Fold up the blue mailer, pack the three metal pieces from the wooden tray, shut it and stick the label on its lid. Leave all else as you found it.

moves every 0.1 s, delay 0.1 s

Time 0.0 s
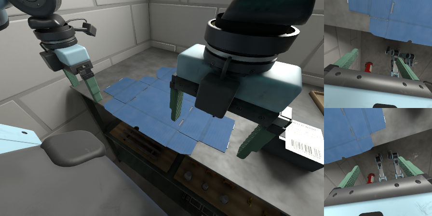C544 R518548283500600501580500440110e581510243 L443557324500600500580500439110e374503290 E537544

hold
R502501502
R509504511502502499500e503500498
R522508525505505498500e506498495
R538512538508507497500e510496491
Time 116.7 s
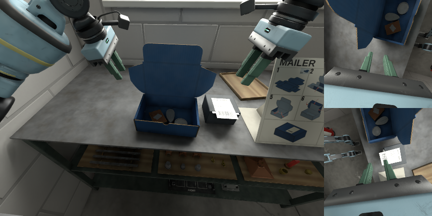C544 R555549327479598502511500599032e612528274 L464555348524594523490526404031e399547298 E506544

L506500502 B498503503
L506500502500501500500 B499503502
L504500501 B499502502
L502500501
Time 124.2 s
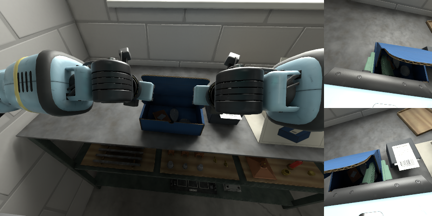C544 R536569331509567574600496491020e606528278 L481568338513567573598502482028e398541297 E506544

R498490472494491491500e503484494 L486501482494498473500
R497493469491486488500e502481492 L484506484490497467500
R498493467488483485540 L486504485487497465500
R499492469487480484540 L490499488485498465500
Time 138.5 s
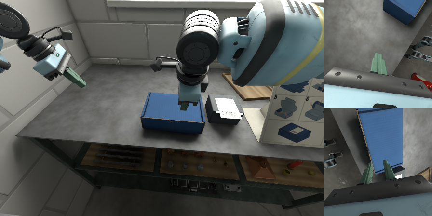C544 R517571327503595530508470595030e587521286 L426566347535592518522511403000e371547277 E506544

hold
hold
B499501494
B497503480
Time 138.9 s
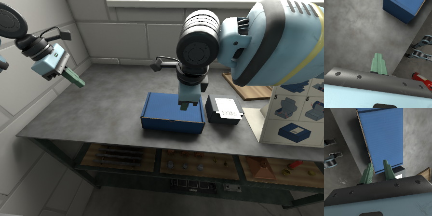C544 R517571327503595530508470595030e587521286 L426566347535592518521511403000e371547276 E506544

B494505462
B492508447
B491509438
B490510435
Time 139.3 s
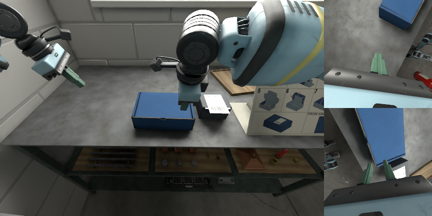C544 R517571327503595530508470595030e589521283 L426566347535592518521511403000e372547279 E506544

R500500500 B490509438
B492508445
B494506458
B496504475
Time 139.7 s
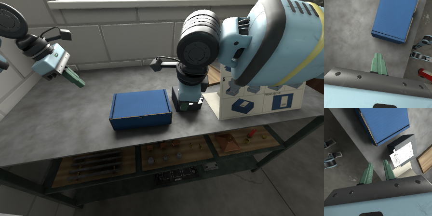C544 R517571327503595530508470595030e588521286 L426566347535592518521511403000e371547277 E506544

hold
hold
hold
hold
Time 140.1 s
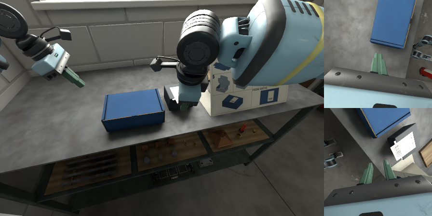C544 R517571327503595530508470595030e588521286 L426566347535592518521511403000e371547276 E506544

hold
hold
R501508506513492498500
R504516513527485496500
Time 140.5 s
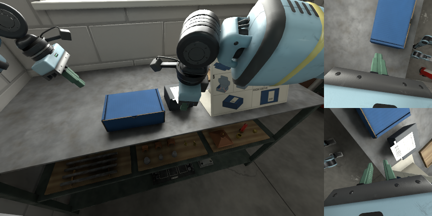C544 R517572328503593537503463593030e589522285 L426566347535592518521511403000e371547276 E506544

R511520520532482495500
R517519525532483494500e525514492
R516517524530484495500e524512491
R513514519528486497500e522517492
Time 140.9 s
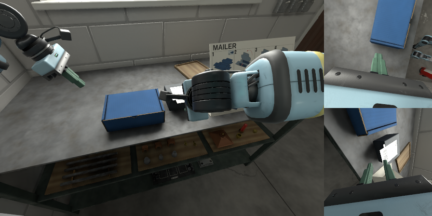C544 R522580337496570571480429568030e596526283 L426566347535592518521511403000e371547276 E506544

R510510512527489501500
R506504504527492506500
R503500497527494510500
R504494490525497515500
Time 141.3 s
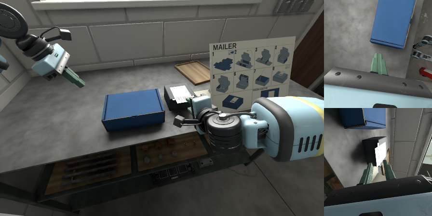C544 R525583340480531593478406527030e608541278 L426566347535592518521511403000e371547276 E506544

R507489485521500520500
R506490488514501516500e510524491
R503495495
hold
